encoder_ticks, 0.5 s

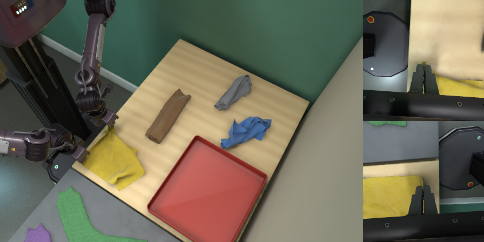R joints -9 40 -35 100 -45 -50 -3, 283 -176 842, 5 12 -99, -100 1 -5, 2. L joints 4 9 -65 83 13 -87 -38, 283 -4 848, 5 21 -98, 100 -1 5, 2. Torso joints 946. Base. Camera 817 -381 1957, -24 42 -88, 85 53 2
1945,2498,1645,3184,1536,1483,2015,2,2093,2149,1308,2998,2192,1061,1613,2,946,0,0,2048

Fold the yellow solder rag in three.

1945,2498,1646,3183,1535,1483,2016,2,2086,2142,1319,2987,2189,1074,1612,0,946,0,0,2048
